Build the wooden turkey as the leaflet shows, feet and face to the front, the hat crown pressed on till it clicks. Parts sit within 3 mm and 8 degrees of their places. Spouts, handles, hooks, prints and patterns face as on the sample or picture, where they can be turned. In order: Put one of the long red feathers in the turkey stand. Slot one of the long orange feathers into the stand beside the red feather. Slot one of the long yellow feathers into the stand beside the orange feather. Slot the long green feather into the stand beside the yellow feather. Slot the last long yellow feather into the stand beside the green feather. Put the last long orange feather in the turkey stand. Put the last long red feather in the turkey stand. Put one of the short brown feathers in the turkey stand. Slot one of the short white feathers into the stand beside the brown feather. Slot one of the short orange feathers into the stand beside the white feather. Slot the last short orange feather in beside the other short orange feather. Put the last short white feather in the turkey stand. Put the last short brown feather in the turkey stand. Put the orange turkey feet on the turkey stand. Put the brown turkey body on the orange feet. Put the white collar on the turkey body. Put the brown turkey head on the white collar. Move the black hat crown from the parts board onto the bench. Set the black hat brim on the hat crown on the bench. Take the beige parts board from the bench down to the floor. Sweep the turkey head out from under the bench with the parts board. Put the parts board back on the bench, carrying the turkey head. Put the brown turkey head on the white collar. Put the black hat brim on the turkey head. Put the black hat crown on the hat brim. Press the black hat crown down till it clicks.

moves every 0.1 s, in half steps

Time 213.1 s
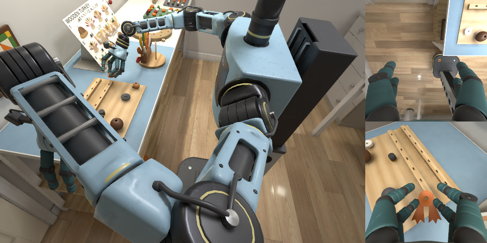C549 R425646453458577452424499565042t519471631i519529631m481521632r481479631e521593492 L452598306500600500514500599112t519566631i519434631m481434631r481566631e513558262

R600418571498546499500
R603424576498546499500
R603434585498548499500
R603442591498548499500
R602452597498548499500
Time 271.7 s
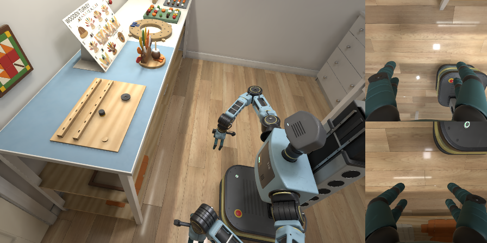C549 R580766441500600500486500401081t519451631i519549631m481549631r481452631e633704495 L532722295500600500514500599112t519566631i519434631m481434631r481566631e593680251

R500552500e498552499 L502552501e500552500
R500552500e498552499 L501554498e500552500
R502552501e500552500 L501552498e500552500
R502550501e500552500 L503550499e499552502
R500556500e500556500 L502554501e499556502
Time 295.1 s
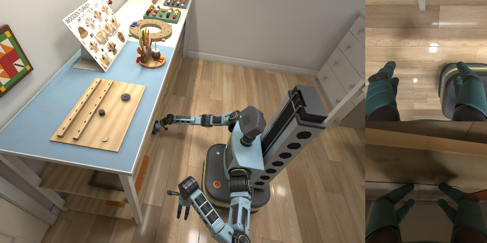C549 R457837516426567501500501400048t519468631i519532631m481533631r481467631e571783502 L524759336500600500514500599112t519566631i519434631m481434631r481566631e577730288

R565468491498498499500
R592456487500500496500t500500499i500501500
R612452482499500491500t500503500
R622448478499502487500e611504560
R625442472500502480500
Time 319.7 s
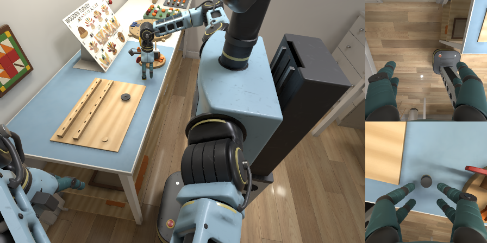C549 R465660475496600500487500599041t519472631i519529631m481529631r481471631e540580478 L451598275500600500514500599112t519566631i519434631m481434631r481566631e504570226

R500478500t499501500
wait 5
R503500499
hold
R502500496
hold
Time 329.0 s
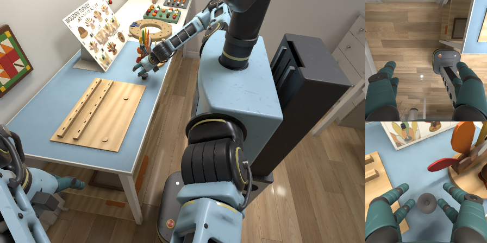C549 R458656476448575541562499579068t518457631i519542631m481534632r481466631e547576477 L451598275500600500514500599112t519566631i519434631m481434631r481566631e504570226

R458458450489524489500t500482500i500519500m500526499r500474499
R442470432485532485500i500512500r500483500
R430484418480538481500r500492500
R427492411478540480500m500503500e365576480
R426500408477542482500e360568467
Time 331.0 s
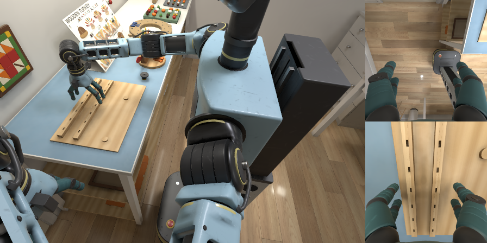C549 R407656414501600501599499488104t518440631i519560632m481560631r481440631e479600436 L451598275500600500514500599112t519566631i519434631m481434631r481566631e504570226

hold
hold
hold
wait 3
R503498503
hold
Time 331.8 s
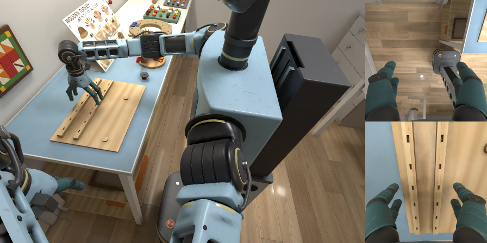C549 R406656413500600500599500487104t518440631i519560632m481560631r481440631e479600435 L451598275500600500514500599112t519566631i519434631m481434631r481566631e504570226

hold
hold
R501514503t501505500i500496500m500495500r500505500
R501528503
R502542501
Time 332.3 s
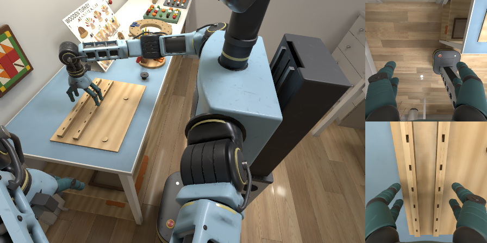C549 R406658413500600500599500486096t519444631i519557632m481556631r481444631e479601435 L451598275500600500514500599112t519566631i519434631m481434631r481566631e504570226

R502546501502500501500t500507501i500491501m500490501r500510501
R503542499t499500500i500499500m500501500r500500499
R504534502t500499500m500502500r500498500
R504520502i500503499
Rr500498500
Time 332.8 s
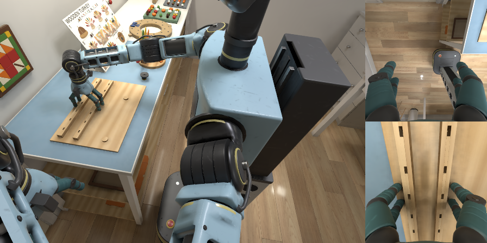C549 R406665413500600501599500487094t519445631i519555632m481555631r481444631e479603433 L451598275500600500514500599112t519566631i519434631m481434631r481566631e504570226

Rt500499500
R502500501
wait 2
Rt500506500i500494500m500495500r500505500
R502498501497500501500t500512500i500488500m500489500r500511500
Rt500511500i500488500m500489500r500511500
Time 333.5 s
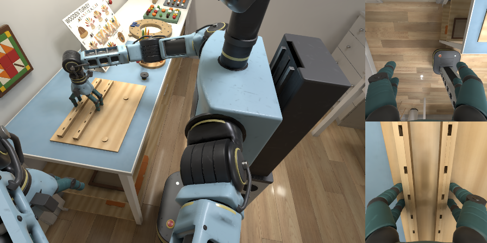C549 R406666413500600501599500487084t519450631i519551631m481551631r481449631e479603433 L451598275500600500514500599112t519566631i519434631m481434631r481566631e504570226

Rt500502500i500489500m500489500r500511500
Rt500506501i500490501
Rt500521499i500469498m500470498r500530498
Rt500535495i500451489m500451490r500549490
Rt500537493i500446485m500447486r500554486
hold
Rm500446486r500552486
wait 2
R504492502
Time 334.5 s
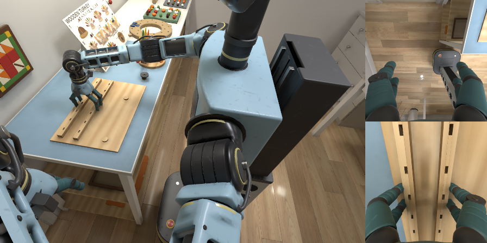C549 R406666413500600499599500487078t519454631i519548631m481548631r481453632e480603433 L451598275500600500514500599112t519566631i519434631m481434631r481566631e504570226

R504484500
R504478500
R503474499
R504472500501500498500
R504474500
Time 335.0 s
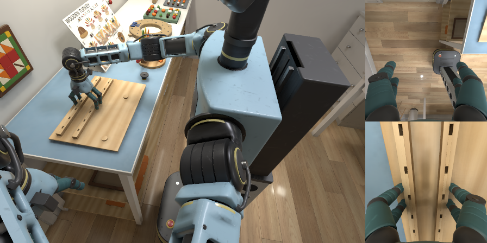C549 R406662413499600500599501486078t519454631i519548631m481548631r481453632e480603435 L451598275500600500514500599112t519566631i519434631m481434631r481566631e504570226

R504476500
hold
hold
hold
R504494502
R504494502500500496500
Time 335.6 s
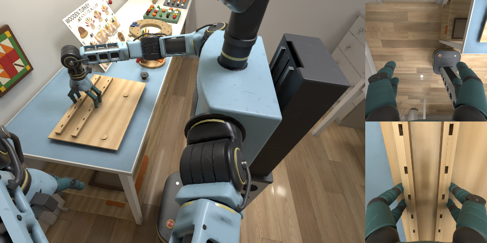C549 R406661413499600500599501487078t519454631i519548631m481548631r481453632e480602435 L451598275500600500514500599112t519566631i519434631m481434631r481566631e504570226

hold
hold
hold
R504478500
R504462500
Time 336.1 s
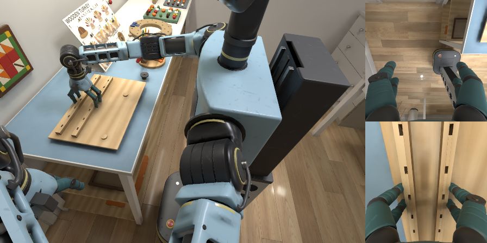C549 R406660413500600500599500487078t519454631i519548631m481548631r481453632e479601435 L451598275500600500514500599112t519566631i519434631m481434631r481566631e504570226

R504446502
R504438502
R504436502
R504434502
R503438499
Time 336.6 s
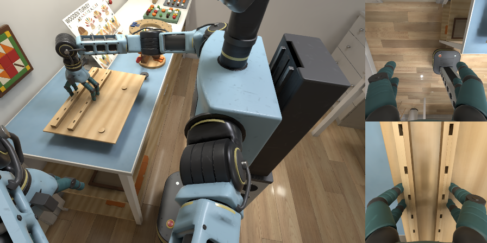C549 R406650413500600500599500486078t519454631i519548631m481548631r481453632e479598437 L451598275500600500514500599112t519566631i519434631m481434631r481566631e504570226

R504444500
R504460500
R504476502
hold
hold
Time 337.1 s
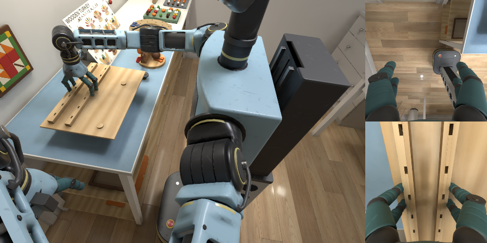C549 R406643413500600500599500486078t519454631i519548631m481548631r481453632e478595437 L451598275500600500514500599112t519566631i519434631m481434631r481566631e504570226

hold
hold
hold
R504494500
R506494500
hold
R506496500
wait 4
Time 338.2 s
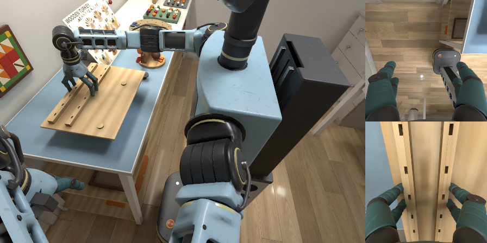C549 R406643413500600500599500487078t519454631i519548631m481548631r481453632e478595437 L451598275500600500514500599112t519566631i519434631m481434631r481566631e504570226

B495499500
B486499500
B476498500
B467497500
B458496500
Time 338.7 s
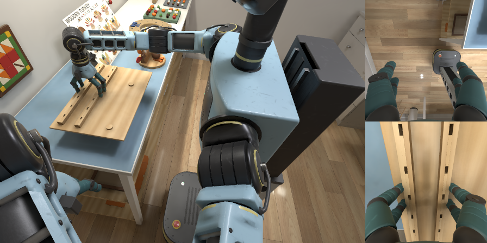C549 R417643412500600500599500487078t519454631i519548631m481548631r481453632e487595438 L462598274500600500514500599112t519566631i519434631m481434631r481566631e513571226

B450495500
B443495500
B438494500
B434494500
B431494500
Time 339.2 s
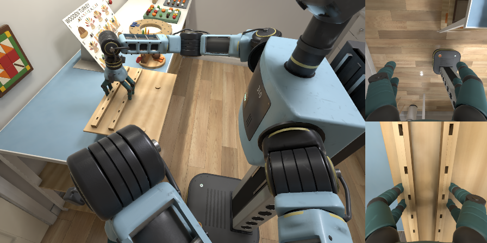C549 R449643411500600500599500487078t519454631i519548631m481548631r481453632e518595436 L494598273500600500514500599112t519566631i519434631m481434631r481566631e543571224

B429494500
B429494500
B431494500
B434494500
B438494500
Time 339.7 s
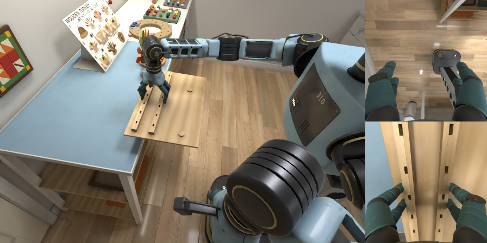C549 R485643409500600500599500486078t519454631i519548631m481548631r481453632e554595434 L531598271500600500514500599112t519566631i519434631m481434631r481566631e580570223

B443494500
B450495500
B458496500
R500496500 B467497500
B477498500
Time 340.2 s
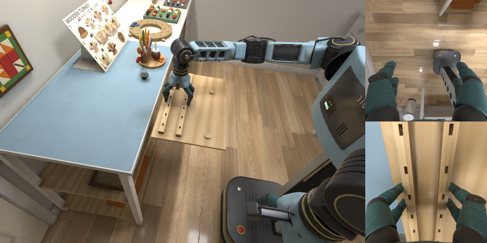C549 R508643408500600500599500486078t519454631i519548631m481548631r481453632e579595432 L554598270500600500514500599112t519566631i519434631m481434631r481566631e605570222

B487499500
B495499500
B499495500
B500488500
B499481500
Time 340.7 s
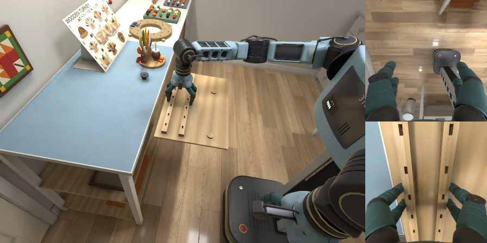C549 R510643410500600500599500487078t519454631i519548631m481548631r481453632e583595434 L555599272500600500514499599112t519566631i519434631m481434631r481566631e609570223

B498473500
B498466499
B497460500
B497454500
B497449500
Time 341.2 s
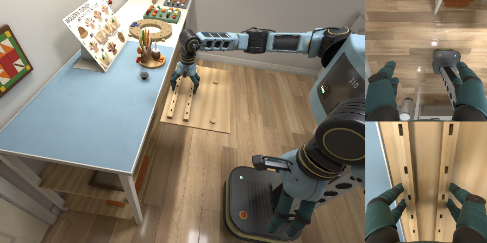C549 R514643428500600500599500486078t519454631i519548631m481548631r481453632e587595453 L559598290500600500514500599112t519566631i519434631m481434631r481566631e612570242

B497444500
B496439500
B496434500
B496431500
B495429500
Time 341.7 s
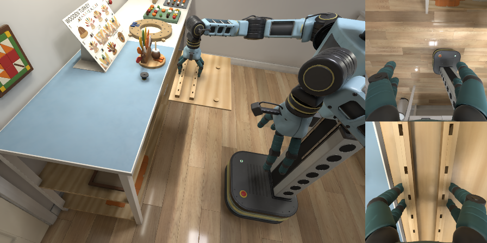C549 R521643464500600500599500486078t519454631i519548631m481548631r481453632e593595485 L567598326500600500514500599112t519566631i519434631m481434631r481566631e619570274

B495427500
B495426500
B496425500
B495426500
B495426500
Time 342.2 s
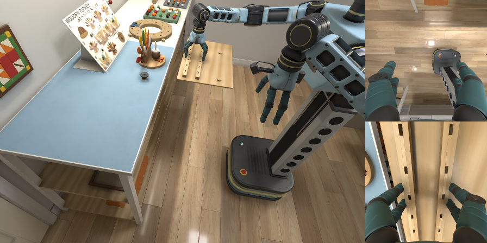C549 R528643498500600500599500486078t519454631i519548631m481548631r481453632e601595523 L574598360500600500514500599112t519566631i519434631m481434631r481566631e627570312

B495428500
B496430500
B496434500
B496437500
B496441500
